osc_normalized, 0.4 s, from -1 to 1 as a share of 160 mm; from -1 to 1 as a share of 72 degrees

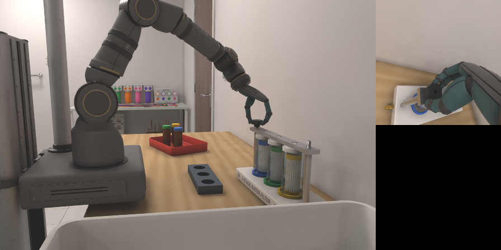R 532 73 188, -1 1 -100, 76 -65 -1, 27, tips 12 19 104, 20 59 105, 5 58 105. Base. Camera 144 -812 328, 18 97 -16, 98 -19 0

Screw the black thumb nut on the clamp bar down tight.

[0.005, -0.002, 0.000, 0.001, -0.003, -0.657, 0.71, 0.000, 0.000, 0.000, 0.000, 0.000, 0.000, 0.000, 0.000, 0.000, 0.000, 0.000, 0.000]
